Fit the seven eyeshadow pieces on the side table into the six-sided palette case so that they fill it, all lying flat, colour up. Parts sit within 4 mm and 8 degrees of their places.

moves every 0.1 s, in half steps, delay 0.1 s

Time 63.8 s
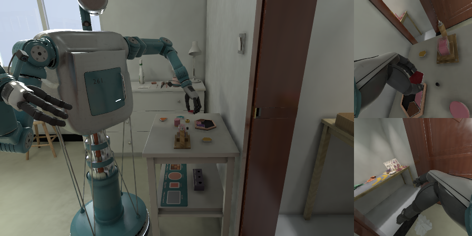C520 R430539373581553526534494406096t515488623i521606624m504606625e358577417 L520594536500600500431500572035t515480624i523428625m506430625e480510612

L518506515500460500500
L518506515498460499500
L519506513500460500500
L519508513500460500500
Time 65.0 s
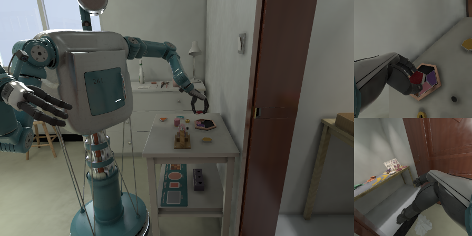C520 R430539373581553526534494406096t515488623i521606624m504606625e358576417 L531599544500600499400500499035t515480624i523428625m506430625e486517607

L519510513502462501500
L520510514501462498500
L516512514500462500500
L519512513500462500500
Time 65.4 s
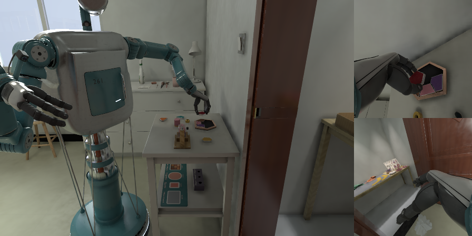C520 R430539373581553526534494406096t515488623i521606624m504606625e358577417 L535601547501600499404500470035t515480624i523428625m506430625e490519603

L519512513500460500500
L519514513500460500500
L518514515500462500500
L518516515502462501500
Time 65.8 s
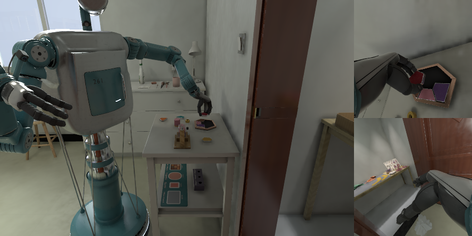C520 R430539373581553526534494406096t515488623i521606624m504606625e358577417 L539604550500600499417500445035t515480624i523428625m506430625e493523598

L519516513502462501500
L519518511500462500500
L519520513500460500500
L516522514500462500500
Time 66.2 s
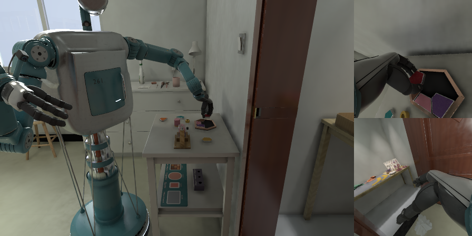C520 R430539373581553526534494406096t515488623i521606624m504606625e358577417 L543608553500600499435500424035t515480624i523428625m506430625e496527593

L513524511500470500500
L508520507500480500500
L506510502
L502504501
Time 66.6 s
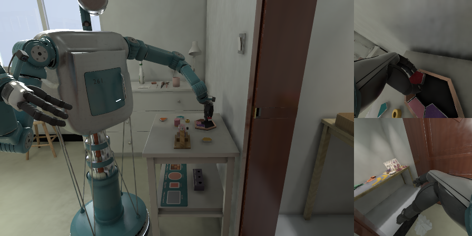C520 R430539373581553526534494406096t515488623i521606624m504606625e358577417 L545612555500600499451499413035t515480624i523428625m506430625e498530588

L500500500501500498500
Lt500488498i500507498m500505499
hold
L500502500
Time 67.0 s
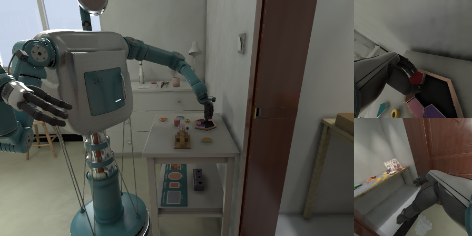C520 R430539373581553526534494406096t515488623i521606624m504606625e358577417 L546612555501600500452500413035t514480624i524429625m506430625e499531588

L502506501500498500500
L502508501
hold
hold
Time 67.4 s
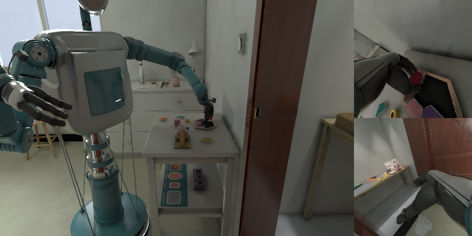C520 R430539373581553526534494406096t515488623i521606624m504606625e358577417 L546613555501600500452500412035t514480624i524429625m506430626e499531587

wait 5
Lt502487498m500506498
L502500501501498503500
L502502501500494504500
L503506499505494504500
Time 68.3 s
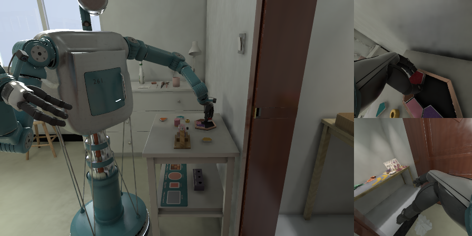C520 R430539373581553526534494406096t515488623i521606624m504606625e358577417 L546613555500600500453500412035t514480624i524429625m507430625e499532587

L501510498512496496500
L499510497518500492500
L497508501515500493500
L499506504508500495500
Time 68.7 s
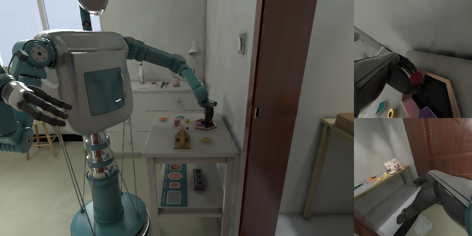C520 R430539373581553526534494406096t515488623i521606624m504606625e358577417 L546615555502600510455510411035t514480624i524429625m507430625e500535582

hold
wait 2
Lt501493499i499504499m500503499
Lt500499500i500501500m500501500
Lt500501500i500499500m500499500
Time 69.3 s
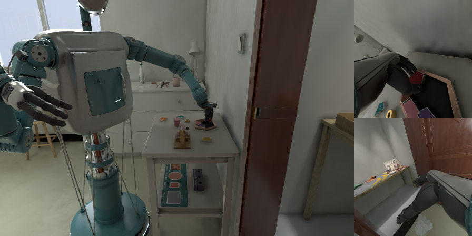C520 R430539373581553526534494406096t515488623i521606624m504606625e358577417 L546616556504599511455512411036t514480624i524429625m507430625e500535582

Lt500501500i500498500m500498500
Lt500502500i500497500m500497500
Lt500502500i500497500m500497500
Lt500504500i500497500m500496500
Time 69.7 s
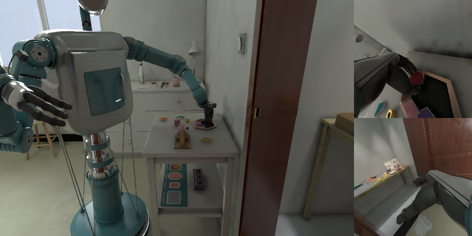C520 R430539373581553526534494406096t515488623i521606624m504606625e358577417 L546616556504599511455511411041t514482624i524426625m507427626e500535582

Lt501502500i500497500m500495500
hold
hold
hold
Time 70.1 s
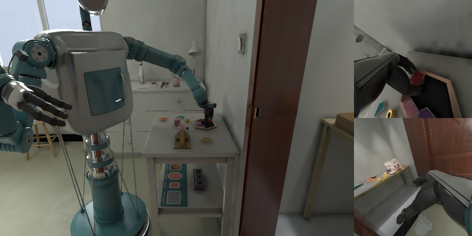C520 R430539373581553526534494406096t515488623i521606624m504606625e358577417 L546616556504599511455511411047t515485624i524423625m507423626e500535582

hold
L501500503
L502500507498500499500
L501500509
L499500508
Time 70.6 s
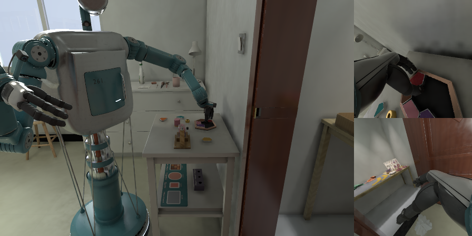C520 R430539373581553526534494406096t515488623i521606624m504606625e358577417 L546616557504599510455511411047t515485624i524423625m507422626e500535583

hold
L500500500t500499500
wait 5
Lt500498500
hold
L500496500t500504500i500494500m500495499
L496486500499502497500t500510500i500490500m500490500
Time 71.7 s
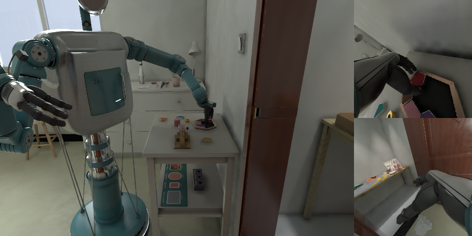C520 R430539373581553526534494406096t515488623i521606624m504606625e358577417 L546616557504599510455511411047t515484624i524423625m507422626e500535583

L489476502500508494500t500511500
L479472505502514490500t500507500
L465474508503520486500t500502500e487474536
L453476511504526482500
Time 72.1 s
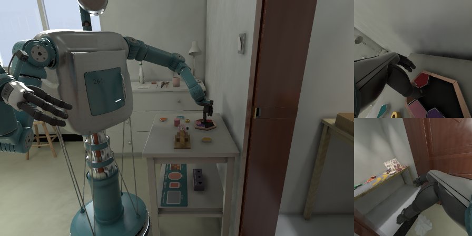C520 R430539373581553526534494406096t515488623i521606624m504606625e358577417 L544611558509599510451513414066t515494624i524413625m507413626e498532587

L446478512505532481500
L442482513507534481500
L443486511508534484500
L443490511509534486500
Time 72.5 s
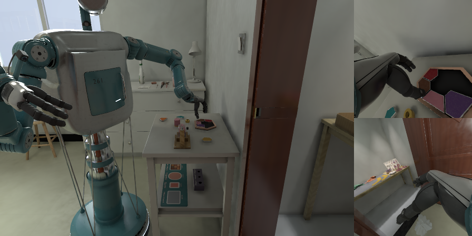C520 R430539373581553526534494406096t515488623i521606624m504606625e358576417 L534606560524596510436524427067t515494624i524413625m507412626e494528596

L446492512510536489500
L452492514510536491500
L463494518511536493500
L473496522511536498500
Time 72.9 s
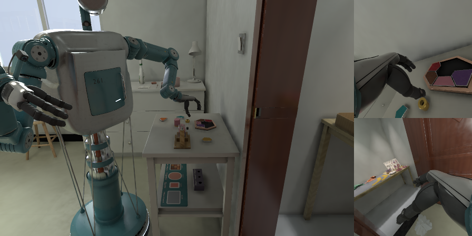C520 R430539373581553526534494406096t515488623i521606624m504606625e358576417 L523604562535593509422534447067t515494624i524413625m507412626e488526603

L476498530513536500500
L475498540513538505500
L466498547512538509500
L451500552511536510500
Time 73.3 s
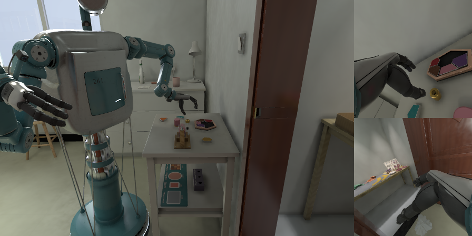C520 R430539373581553526534494406096t515488623i521606624m504606625e358576417 L517603570537593507410538477067t515494624i524413625m507412626e480515612

L441502551508534514500
L432502545507534515500
L429504538506534517500
L429506529505534521500e468450512
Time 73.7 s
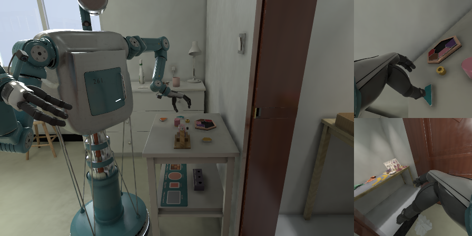C520 R430539373581553526534494406096t515488623i521606624m504606625e358576417 L504604580529595505404529502067t515494624i524413625m507412626e472503617

L433508520504532523500e471458509
L436510511502530524500
L433512490500530523500
L428516459499528525500
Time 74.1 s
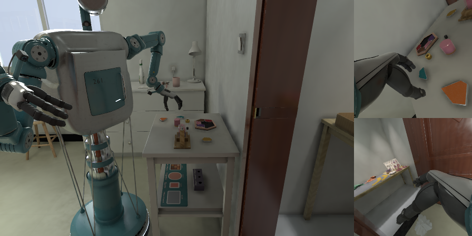C520 R430539373581553526534494406096t515488623i521606624m504606625e358577417 L491605583517599503404515523067t515494624i524413625m507412626e468497618

L433518444499522521500
L453518455498516516500
L473516475498510510500
L487512489
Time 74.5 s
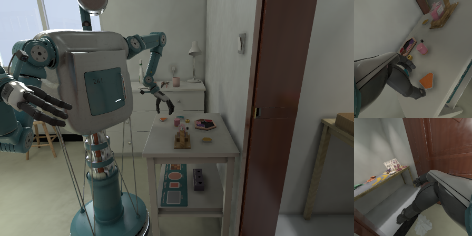C520 R430539373581553526534494406096t515488623i521606624m504606625e358577417 L477609574502600501408502538067t515494624i524413625m507412626e470500617

L497508497
hold
hold
L500500500
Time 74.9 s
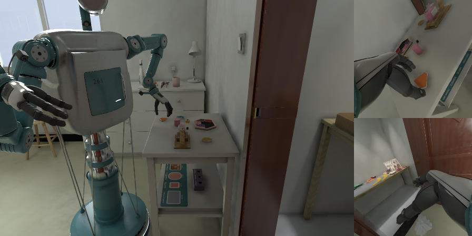C520 R430539373581553526534494406096t515488623i521606624m504606625e358576417 L476611573500600500408500540067t515494624i524413625m507412626e471502617

hold
Lt500498500i500503500m500502500
L498514499t500495500i500506500m500505500
L496528499
L498532499t500496500i500506501m500505500
L500528500t500496500i500505501m500505500
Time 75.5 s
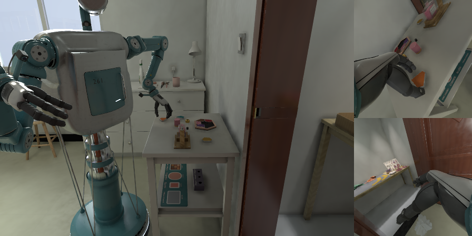C520 R430539373581553526534494406096t515488623i521606624m504606625e358576417 L475614573500600500408500540058t515490624i524418625m507417626e473505616

L500520500t500496500i500505500m500505500
L500512500t500496500i500506500m500506500
Lt500496500i500506500m500506500
Lt500496500i500506500m500506500
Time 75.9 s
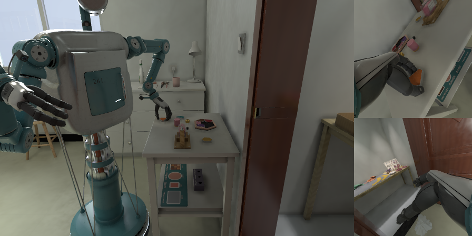C520 R430539373581553526534494406096t515488623i521606624m504606625e358576417 L475618573501600500408500540047t515486624i524425626m507423626e475510615

Lt500496500i500506500m500506500
Lt500496500i500507500m500506500
Lt500501500i500501500m500506500
Lt500497499i499503499m500501499
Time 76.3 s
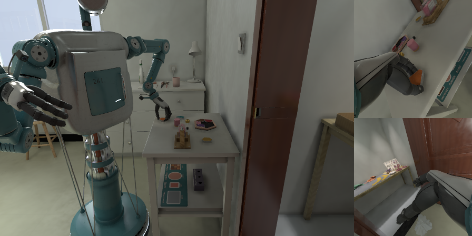C520 R430539373581553526534494406096t515488623i521606624m504606625e358576417 L475618573501600500408500540039t515484625i524430626m507429626e475510615

Lt501491499i499504499m500502499
Lt501485498i499506498m499504498
Lt501484498i499507498m499505498
Li499509498m499507498
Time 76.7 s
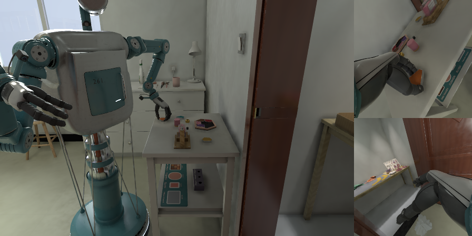C520 R430539373581553526534494406096t515488623i521606624m504606625e358577417 L475618573500600500408500540038t515483624i524430626m506430625e475510615

hold
hold
L502488505498502495500m500506498
L505476510496504488500
